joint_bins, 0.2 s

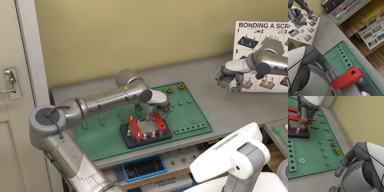R joints 94 89 -91 117 106 -43 -2, 612 -326 997, 0 0 -100, 71 71 0, 11, tips 16 31 122, 18 70 124, 7 47 80, -11 43 71. L joints 87 44 -78 104 103 -47 -16, 605 -39 921, 0 -2 -100, -1 100 -2, 9, tips 17 -34 122, 18 -69 123, 7 -49 68, -11 -46 60. Torso joints 629. Base. Camera -352 408 2049, 67 -27 -69, -33 -94 5

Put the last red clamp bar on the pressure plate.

128 128 128 128 128 128 128 27 128 128 128 128 128 128 128 128 128 128 128 128 126 127 127 128 126 129 127 0 128 128 128 128 128 128 128 128 128 128 128 128 128 128 128 128
